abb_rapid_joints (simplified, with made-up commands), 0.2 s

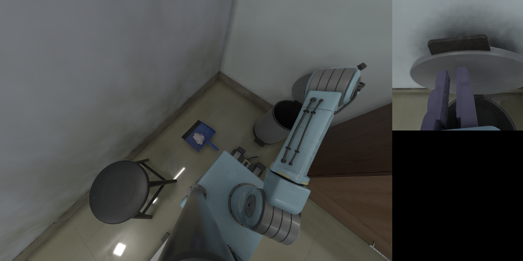R joints -20 65 -39 75 -35 -36 -102, 856 19 602, 87 12 -47, 13 -99 0, 10. Torso joints 200. Camera -19 222 1161, 27 24 -93, 67 -74 0
MoveAbsJ [-19.7,65.1,-39.1,74.9,-34.5,-36.1,-101.9], v10, fine, tool0;
g_MoveTo 10.0;
Set_torso [199.7];

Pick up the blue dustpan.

MoveAbsJ [-23.2,62.8,-40.4,86.5,-25.0,-44.8,-108.7], v300, fine, tool0;
g_MoveTo 50.0;
